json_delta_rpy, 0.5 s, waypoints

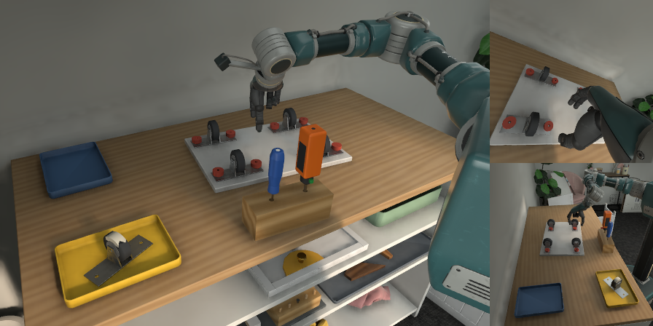R 551 -211 162, 0 0 -100, 59 -81 0, 60, tips 15 9 124, 24 84 125, 6 85 126, -10 41 66, -22 39 60. Base. Camera 128 501 557, 46 -71 -54, -83 -55 3

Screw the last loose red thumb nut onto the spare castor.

{"arm": {"position": {"x": 0.0, "y": -0.3, "z": 7.5}, "rotation": {"roll": -0.1, "pitch": 0.2, "yaw": 0.0}, "grip": 0.62, "thumb": {"thumb_x": 0.1, "thumb_y": 0.0, "thumb_z": 0.0}, "index": {"index_x": 0.0, "index_y": 0.4, "index_z": -0.1}, "middle": {"middle_x": 0.0, "middle_y": 0.2, "middle_z": 0.0}, "ring": {"ring_x": -0.1, "ring_y": -0.5, "ring_z": -0.4}, "little": {"little_x": 0.2, "little_y": -0.2, "little_z": 0.1}}, "base": {"forward": 0.1, "left": 0.0, "turn_left": 0.0}}
